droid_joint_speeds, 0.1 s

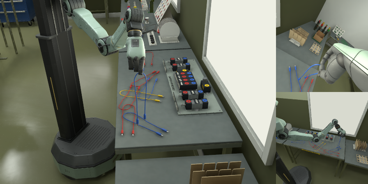R joints 27 62 74 -23 -104 27, 718 -398 328, 0 0 -100, 41 -91 0, 0, tips 23 47 129, 25 63 131, 8 54 76, -14 52 67. Torso joints 601. Base. Camera 1222 -1426 906, -39 77 -51, 90 43 -4

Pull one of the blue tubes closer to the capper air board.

[0.00, 0.00, 0.00, 0.00, 0.00, 0.00, 1.00, 0.000, 0.000, 0.000, 0.000, 0.000, 0.000, 0.000, 0.000, 0.000, 0.000, 0.000, 0.000, 0.000, 0.000, 0.000, 0.00]
